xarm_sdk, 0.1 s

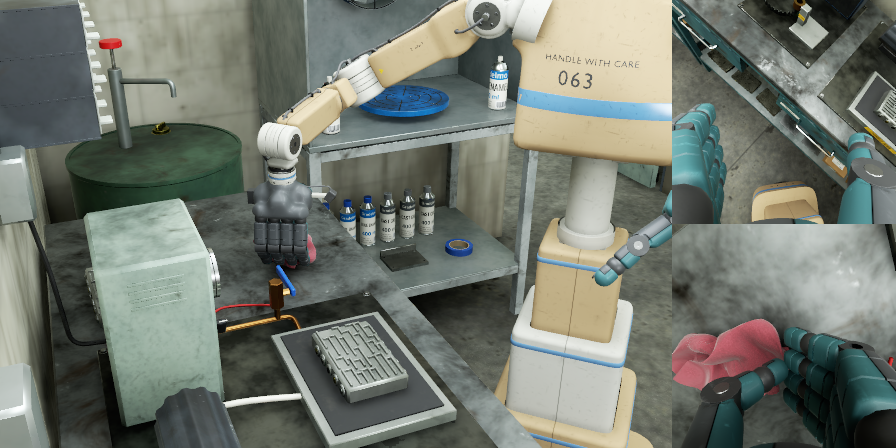R 347 -600 43, -3 -1 -100, 96 29 -3, 0, tips 0 -9 176, 43 10 182, 14 10 182, -14 11 182, -43 10 182. L 595 175 248, 53 -21 -82, -6 -98 21, 156, tips 0 97 180, 43 -93 183, 14 -93 183, -14 -93 183, -43 -93 183. Camera 1656 127 837, -82 -38 -44, -41 91 -2
right.set_servo_cartesian([347.1, -600.0, 43.2, -178.2, 0.2, 106.9])
right.set_gripper_position(0)
right.move_thumb(0.0, -8.5, 176.3)
right.move_index(42.7, 10.4, 182.0)
right.move_middle(14.2, 10.5, 182.0)
right.move_ring(-14.2, 10.5, 182.0)
right.move_little(-42.7, 10.4, 182.0)
left.set_servo_cartesian([594.7, 175.1, 248.2, 165.8, -32.1, 4.1])
left.set_gripper_position(850)
left.move_thumb(0.0, 96.6, 180.2)
left.move_index(42.7, -93.4, 183.4)
left.move_middle(14.2, -93.4, 183.4)
left.move_ring(-14.2, -93.4, 183.4)
left.move_little(-42.7, -93.4, 183.4)

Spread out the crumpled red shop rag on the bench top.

right.set_servo_cartesian([346.3, -601.1, 64.1, -179.8, 0.1, 106.9])
right.move_thumb(0.0, 10.2, 166.4)
right.move_index(42.7, 1.7, 178.1)
right.move_middle(14.2, 1.7, 178.1)
right.move_ring(-14.2, 1.7, 178.1)
right.move_little(-42.7, 1.6, 178.0)
left.set_servo_cartesian([594.5, 175.6, 248.2, 165.8, -32.2, 4.1])
